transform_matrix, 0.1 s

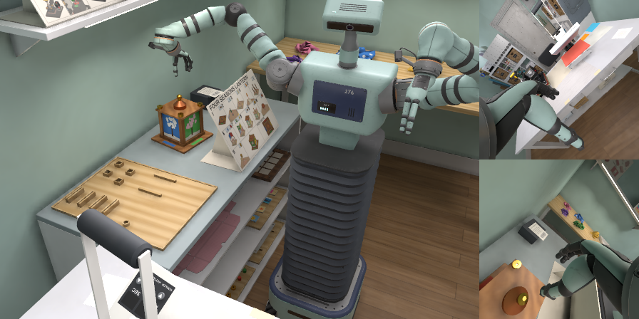R 30 -684 308, 0 -1 -100, -98 19 -1, 57, tips 12 5 105, 20 75 105, 5 75 105. L 470 260 512, 0 0 -100, -100 0 0, 81, tips 13 10 103, 18 -89 104, 3 -90 105. Base. Camera 1517 313 1036, -75 -37 -55, -44 90 0
right matrix: -0.191 -0.982 0.004 0.030 -0.982 0.191 -0.006 -0.684 0.005 -0.005 -1.000 0.308; gripper: 0.057; thumb: 0.012 0.005 0.105; index: 0.020 0.075 0.105; middle: 0.005 0.075 0.105
left matrix: 0.000 -1.000 0.002 0.470 -1.000 0.000 -0.001 0.260 0.001 -0.002 -1.000 0.512; gripper: 0.081; thumb: 0.013 0.010 0.103; index: 0.018 -0.089 0.104; middle: 0.003 -0.090 0.105
base: 0.000 0.000 0.000

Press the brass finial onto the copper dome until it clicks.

right matrix: -0.192 -0.981 0.001 0.019 -0.981 0.192 -0.003 -0.683 0.003 -0.001 -1.000 0.321; gripper: 0.060; thumb: 0.013 0.003 0.105; index: 0.020 0.076 0.105; middle: 0.005 0.076 0.105
